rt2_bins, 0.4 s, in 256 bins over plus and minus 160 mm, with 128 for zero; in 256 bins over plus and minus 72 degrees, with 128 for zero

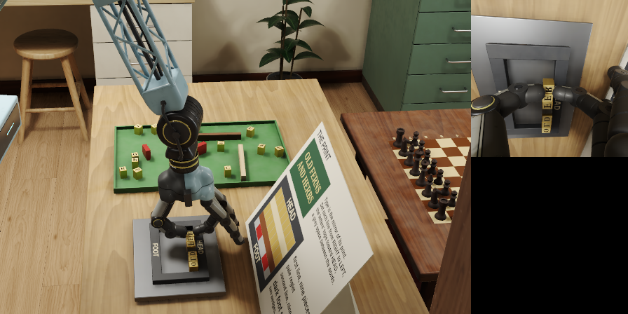R 595 -33 38, 7 1 -100, 98 16 7, 10, tips 0 -19 158, 30 97 176, 0 15 161, -30 100 175. Camera 698 -1245 1030, -1 84 -55, 100 3 3

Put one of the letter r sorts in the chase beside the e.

0 128 128 128 128 128 128 228 128 122 130 128 133 125 128 137 131 128 133 125
